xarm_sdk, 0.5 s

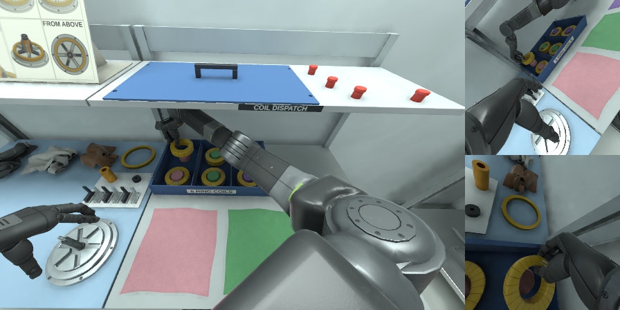R 701 -158 91, -8 -5 -99, 91 41 -10, 16, tips 15 30 125, 22 61 126, 4 62 125, -12 57 122, -27 58 109. L 371 185 203, 0 0 -100, -53 85 0, 96, tips 15 12 123, 21 -106 124, 4 -106 125, -13 -107 122, -28 -104 102. Base. Head -35 44. Camera 79 -46 591, 56 -42 -71, -58 -82 2
right.set_servo_cartesian([700.8, -158.1, 90.7, -174.3, 0.8, 114.5])
right.set_gripper_position(143)
right.move_thumb(15.2, 30.3, 124.7)
right.move_index(22.1, 60.5, 125.8)
right.move_middle(4.1, 62.4, 125.1)
right.move_ring(-12.2, 56.6, 121.5)
right.move_little(-27.1, 57.9, 109.2)
left.set_servo_cartesian([370.8, 184.5, 203.1, -179.9, -0.1, -148.2])
left.set_gripper_position(850)
left.move_thumb(15.1, 12.0, 123.1)
left.move_index(21.1, -105.7, 124.2)
left.move_middle(4.0, -106.2, 125.3)
left.move_ring(-12.5, -106.9, 121.5)
left.move_little(-28.1, -104.4, 102.2)
base.move(0.0, 0.0, 0.0)
head.move(-35.4, 43.5)

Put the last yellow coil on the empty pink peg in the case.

right.set_servo_cartesian([700.1, -159.0, 82.0, -174.1, 0.9, 114.5])
right.set_gripper_position(9)
right.move_thumb(18.5, 64.3, 109.7)
right.move_index(19.7, 42.2, 118.3)
right.move_middle(4.3, 54.0, 122.3)
right.move_ring(-12.0, 54.0, 120.7)
right.move_little(-27.2, 58.6, 109.2)
left.set_servo_cartesian([370.6, 184.5, 203.2, -180.0, -0.1, -148.2])
base.move(0.1, 0.0, 0.0)
